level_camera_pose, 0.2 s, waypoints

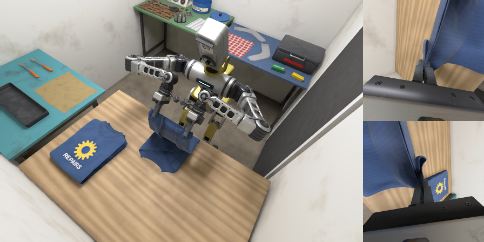R -74 807 634, -35 77 -53, -43 -64 -64, 4. L 91 807 524, -36 77 -53, 43 64 64, 5. Base. Camera 1841, 7 80 60, 100 -8 0
R481702409465577447457436436004 L523702381464577447543564564005 B500500500

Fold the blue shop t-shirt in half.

R483698411459568439463427443000 L524698384459568439538573557007
